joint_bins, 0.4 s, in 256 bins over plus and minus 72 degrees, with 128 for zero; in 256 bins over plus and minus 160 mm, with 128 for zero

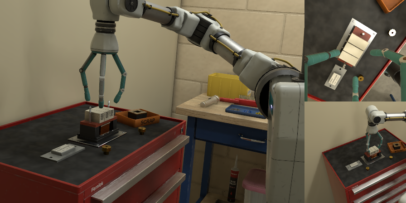R joints 122 47 -95 108 112 -98 -106, 553 -203 125, 0 0 -100, -98 20 0, 84, tips 0 -49 199, 41 24 199, -41 24 199. Torso joints 295. Base. Camera 154 866 392, 22 -95 -22, -97 -24 7

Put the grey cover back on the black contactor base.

122 111 126 122 125 137 137 122 128 128 128 128 128 128 128 128 128 128 128 128 128
